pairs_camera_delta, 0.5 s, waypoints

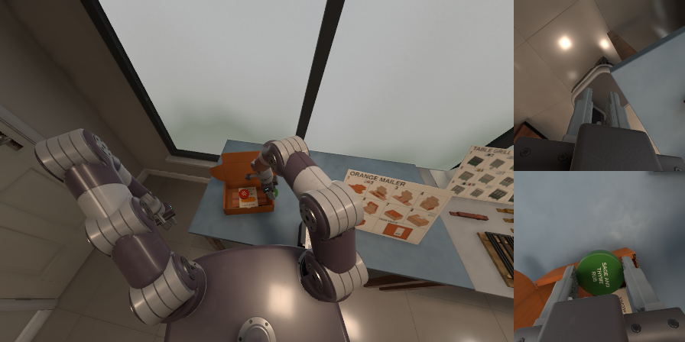R 79 106 869, 29 59 75, -4 79 -61, 57. L -382 234 759, 4 61 79, 80 -50 34, 20. Base. Camera 880, 0 -60 -80

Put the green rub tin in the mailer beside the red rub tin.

R: position x=-92 y=+11 z=+32 rotation rx=-0.2 ry=-2.6 rz=-2.6 grip=-13 | L: position x=-1 y=+0 z=+0 rotation rx=+0.0 ry=+0.1 rz=-0.1 | base forward=+0 left=+0 turn_left=+0.0
